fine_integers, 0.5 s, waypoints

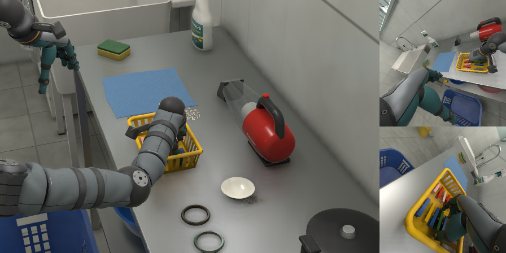R 623 -223 852, 16 -20 -97, 69 72 -4, 37, tips 15 11 125, 15 82 126, 6 44 74, -10 40 66, -22 39 60. L 447 -28 1116, 0 0 -100, -100 0 0, 96, tips 15 12 123, 21 -106 124, 4 -106 125, -13 -107 122, -28 -104 102. Camera -525 -843 1820, 74 37 -56, 45 -89 0
62276,-22323,85202,10751,27022,-1892,3685,1525,1126,12472,1548,8244,12579,590,4378,7449,-1008,3987,6618,-2163,3910,5953,44673,-2812,111583,-22218,22211,42,9600,1501,1195,12309,2112,-10563,12425,396,-10617,12531,-1257,-10692,12153,-2817,-10435,10223

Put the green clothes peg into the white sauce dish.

62284,-22345,85227,10754,27017,-1896,1924,1559,2049,12381,1569,7307,12486,590,4378,7149,-1008,3987,6318,-2063,3910,5653,44665,-2821,111582,-22219,22213,48,9600,1501,1196,12310,2112,-10563,12425,396,-10616,12531,-1257,-10692,12153,-2817,-10435,10223
